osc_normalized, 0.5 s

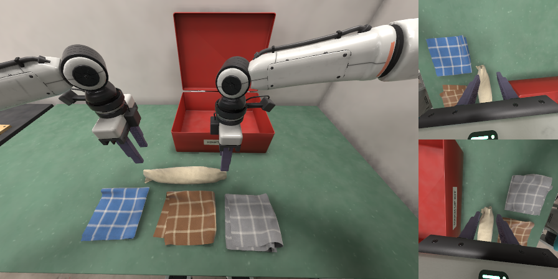R 427 -47 903, 0 0 -100, -100 2 0, 48. L 444 216 923, 8 -2 -100, 99 7 8, 50. Base. Head 0 46. Camera 151 0 1279, 70 0 -72, 0 -100 0

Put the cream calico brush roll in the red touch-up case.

[0.000, 0.000, 0.000, 0.000, 0.000, 0.000, 0.24, -0.094, 0.015, -0.114, 0.016, 0.111, -0.099, 0.22, 0.000, 0.000, 0.000, 0.000, 0.000]
